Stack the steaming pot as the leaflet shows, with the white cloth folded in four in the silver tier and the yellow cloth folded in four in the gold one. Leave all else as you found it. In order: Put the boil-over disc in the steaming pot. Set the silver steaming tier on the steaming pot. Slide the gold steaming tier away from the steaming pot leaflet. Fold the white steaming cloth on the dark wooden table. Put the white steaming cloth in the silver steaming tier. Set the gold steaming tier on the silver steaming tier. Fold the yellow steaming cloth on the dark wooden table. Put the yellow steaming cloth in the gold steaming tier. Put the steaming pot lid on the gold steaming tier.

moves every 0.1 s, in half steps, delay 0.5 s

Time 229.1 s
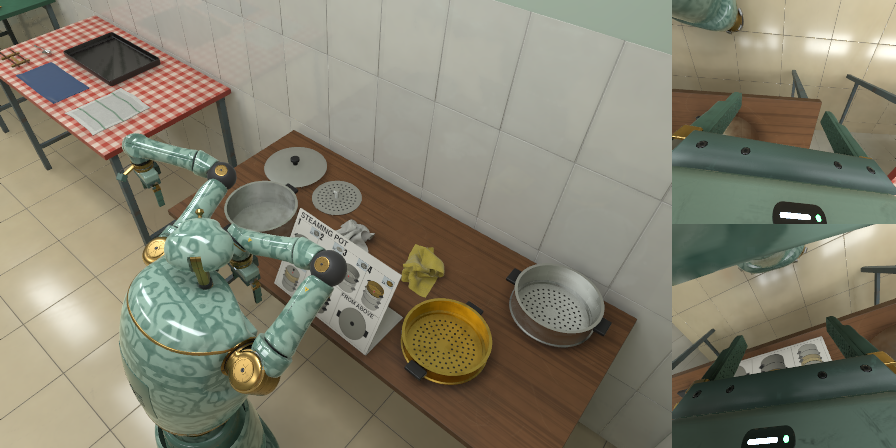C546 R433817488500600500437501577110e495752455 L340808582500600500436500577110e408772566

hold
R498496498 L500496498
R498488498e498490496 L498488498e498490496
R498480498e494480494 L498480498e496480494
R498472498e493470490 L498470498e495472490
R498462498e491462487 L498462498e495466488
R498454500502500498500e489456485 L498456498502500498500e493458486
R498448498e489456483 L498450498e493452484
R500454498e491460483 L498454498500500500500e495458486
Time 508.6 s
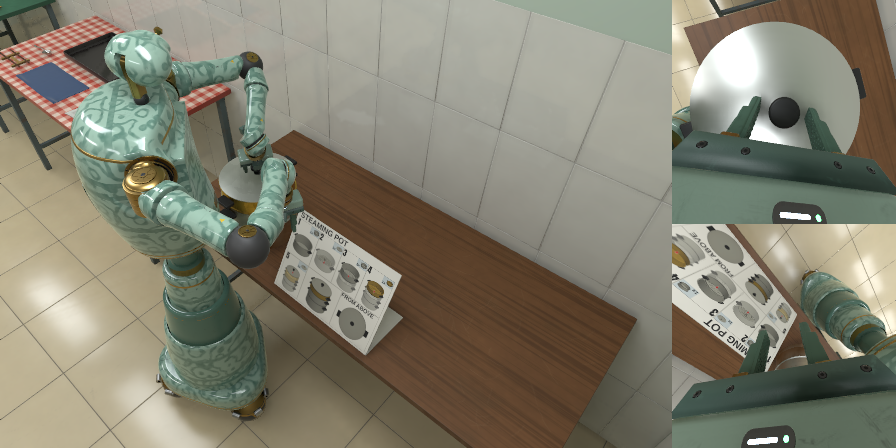C546 R463772504500600500406500465042e453707434 L429794604487588545596500528062e428719645

L528430493
L524448495
L516466497
L508484498
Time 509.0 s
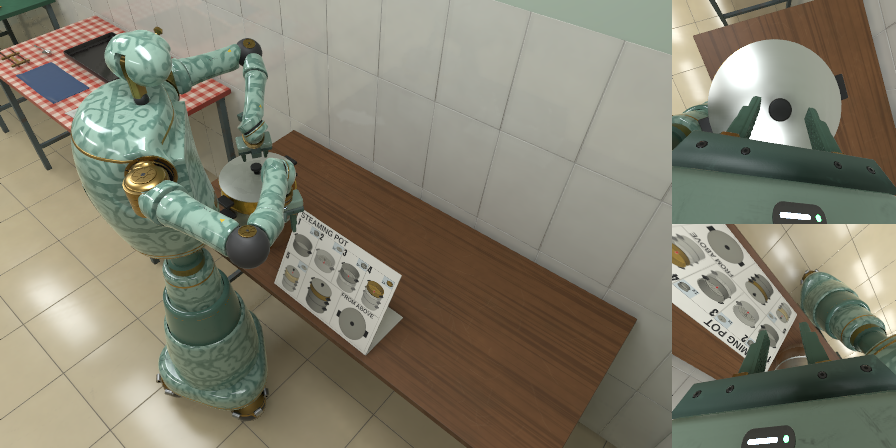C546 R463772504500600500406500465042e453707434 L430779603488588545596499528062e428706646

hold
hold
hold
hold
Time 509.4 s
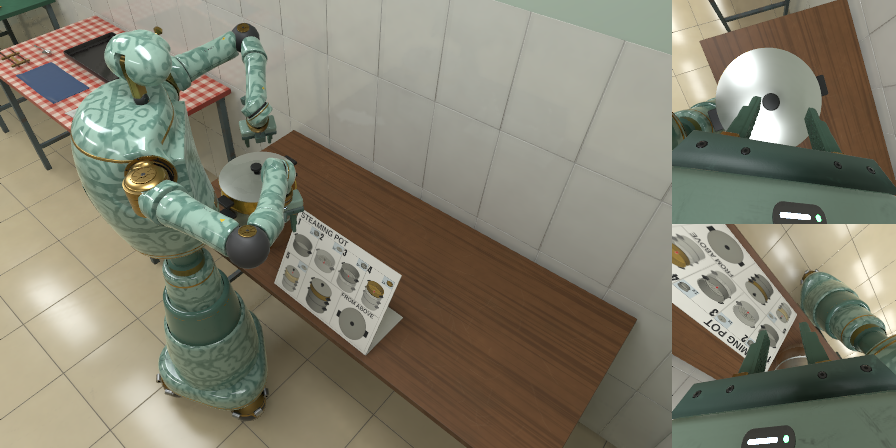C546 R463772504500600500406500465042e453707434 L435764602487588545596500528062e428694644

hold
L498500501
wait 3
B498499503
B490496511
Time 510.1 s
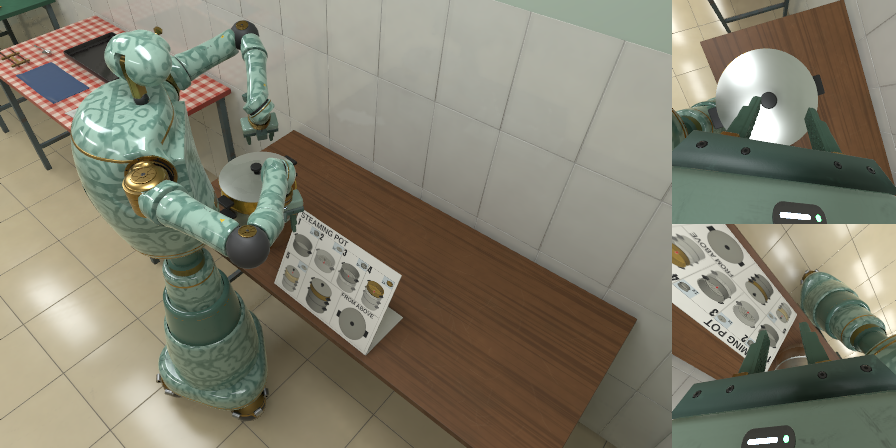C546 R463772504500600500406500465042e453707434 L436763602487588545596500528062e428693644

B480491523
B471486534
B463483543
L494498496 B458480549
B456478552
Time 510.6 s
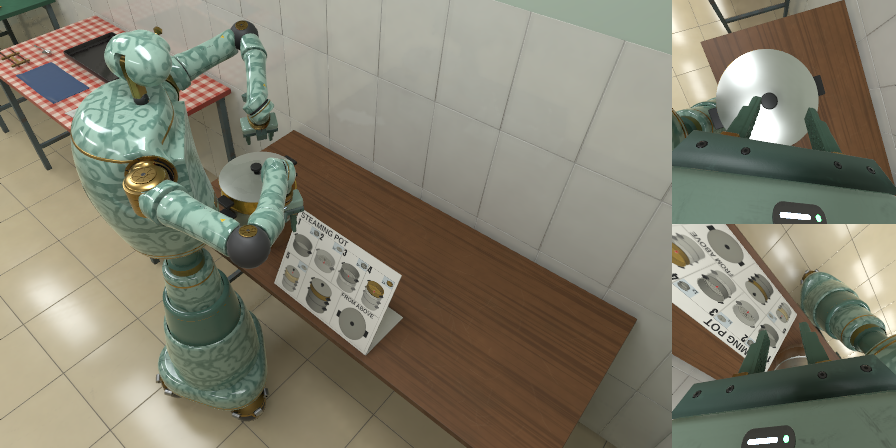C546 R463772505500600500407500464042e453707434 L436763602487588545596500528062e427693644

B456479552
B458480549
B463482543
B471486535
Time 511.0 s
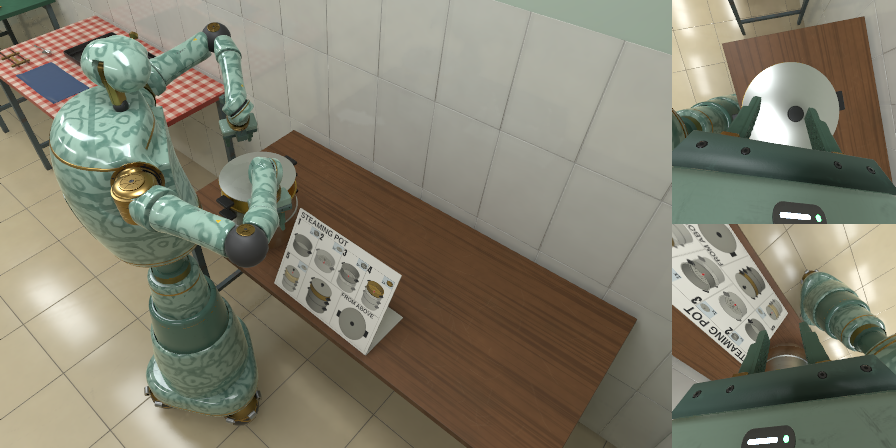C546 R455772506500600500411500455042e453707435 L419763600483588544593500537062e406693641

B480491525
B489496512
hold
hold
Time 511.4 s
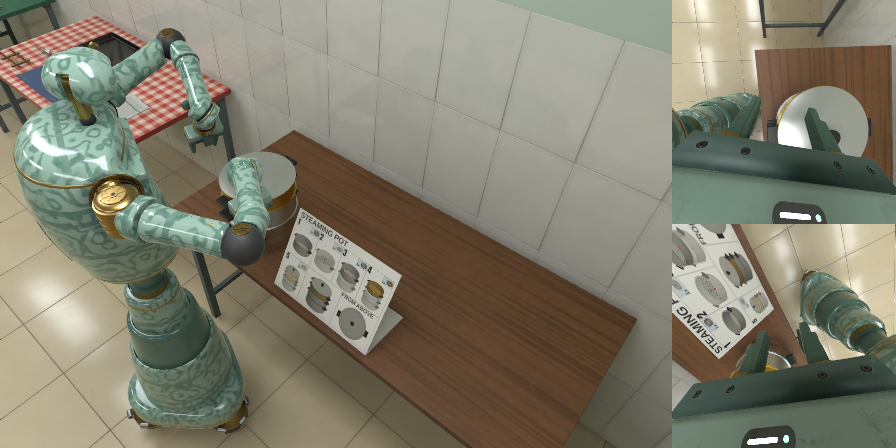C546 R440772506500600500420500440042e451707435 L388763592475588540585500553062e372693632

hold
hold
hold
hold
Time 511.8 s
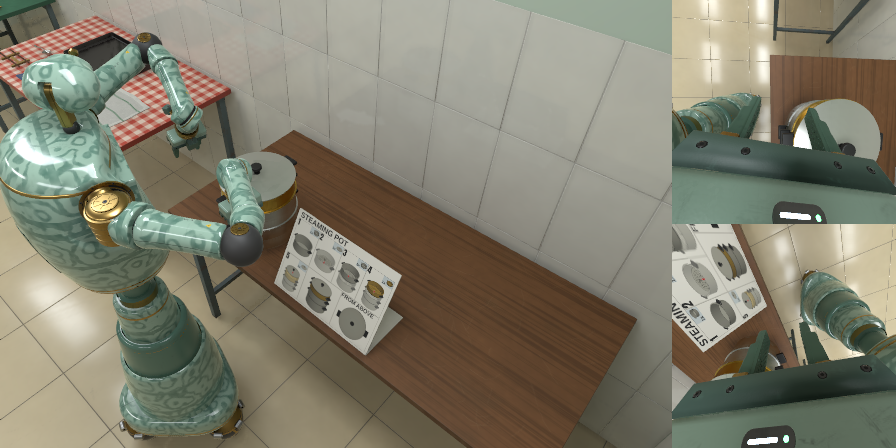C546 R435772505500600500424500435042e450707436 L378762588473588539581499558062e356693625

hold
hold
hold
hold
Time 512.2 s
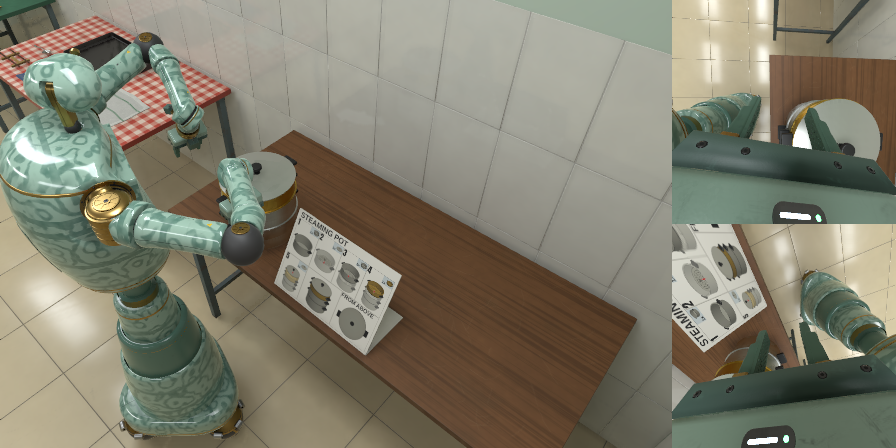C546 R435772505500600500424500436042e450707436 L378763588473588538581500558062e356693625

hold
hold
hold
hold
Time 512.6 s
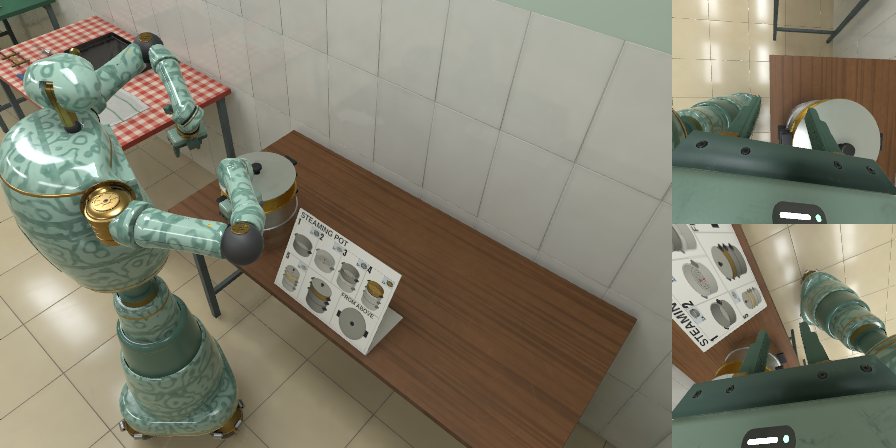C546 R435772505500600500424500436042e450707436 L378763589473588538581500558062e356693625

hold
hold
hold
hold
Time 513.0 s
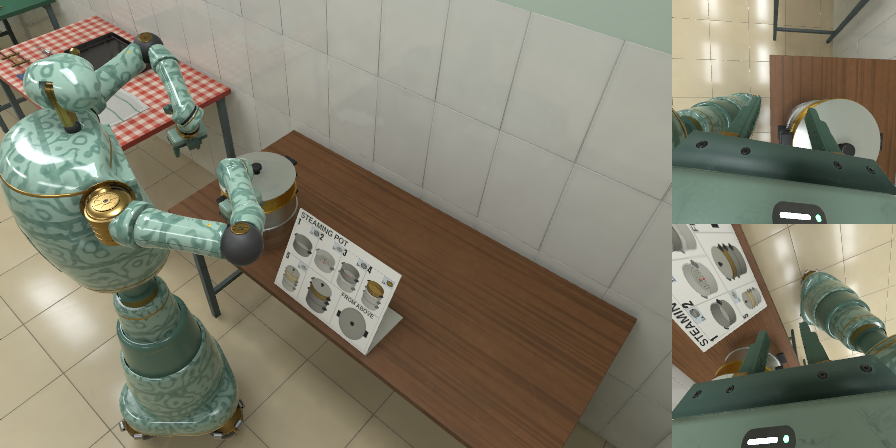C546 R435772505500600500424500436042e450707436 L378763589473588538581500558062e356693625

hold
hold
hold
hold
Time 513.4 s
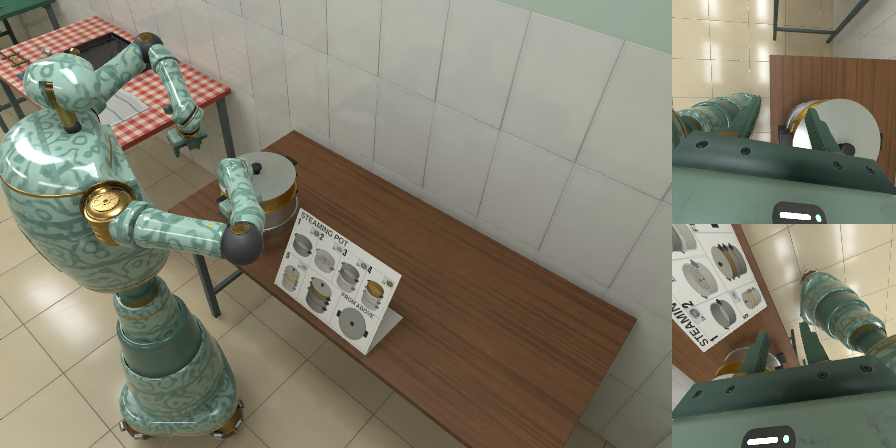C546 R435772505500600500424500436042e450707436 L378763589473588538581500558062e356693625

done
